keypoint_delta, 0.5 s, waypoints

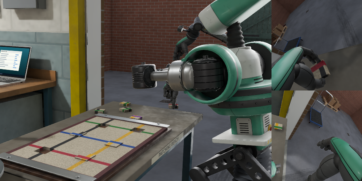R 253 172 1721, -1 100 2, -50 -2 86, 96, tips 15 -12 123, 21 106 124, 4 106 125, -13 107 122, -28 104 102. L 207 399 1613, 0 100 2, -8 2 -100, 47, tips 15 -14 125, 24 -76 126, 7 -76 126, -10 -40 64, -21 -39 58. Base. Camera 1248, 0 20 98, 100 -2 0

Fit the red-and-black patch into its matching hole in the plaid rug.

R500500499 L403466392498499504506499494t500498500i500500500m500501500r500500500l500500500 B500500500
